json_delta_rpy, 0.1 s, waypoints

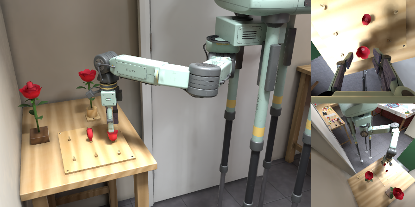R 685 77 82, 0 0 -100, -13 -99 0, 54. Base. Camera 696 1138 635, -16 -90 -41, -98 18 -1

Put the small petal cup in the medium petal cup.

{"arm": {"position": {"x": -1.0, "y": 0.2, "z": -6.0}}, "base": {"forward": -0.5, "left": 0.0, "turn_left": 0.0}}
